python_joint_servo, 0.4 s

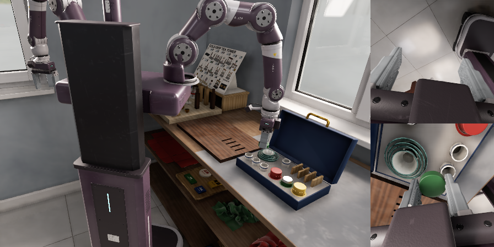R joints 74 37 46 84 2 13 25, 156 -525 132, 1 0 -100, -98 21 -1, 41. L joints 66 32 15 111 0 23 -67, 203 517 258, 0 0 -100, 0 -100 0, 94. Torso joints 837. Base. Camera -825 -400 645, 89 19 -42, 22 -97 3
right.servo_j([1.298, 0.645, 0.807, 1.468, 0.037, 0.224, 0.444])
right.gripper.move(0.041)
left.servo_j([1.160, 0.553, 0.266, 1.932, 0.001, 0.393, -1.161])
left.gripper.move(0.094)
torso.move(0.837)
base.move(0.000, 0.000, 0.000)

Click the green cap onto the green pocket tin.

right.servo_j([1.537, 0.756, 0.717, 1.331, -0.006, 0.338, 0.247])
right.gripper.move(0.001)
left.servo_j([1.159, 0.552, 0.267, 1.933, -0.001, 0.391, -1.158])
